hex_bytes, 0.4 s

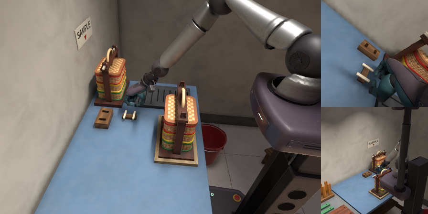R -84 661 800, 2 100 0, -100 2 6, 4, tips 18 33 106, 19 60 107, 6 44 74, -10 40 66, -22 39 60. Base. Camera 717, 4 63 77, 100 -6 0

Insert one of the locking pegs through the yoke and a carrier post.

7FE80887E800800800F2F800800800800800800800800800800800800800800800800800800
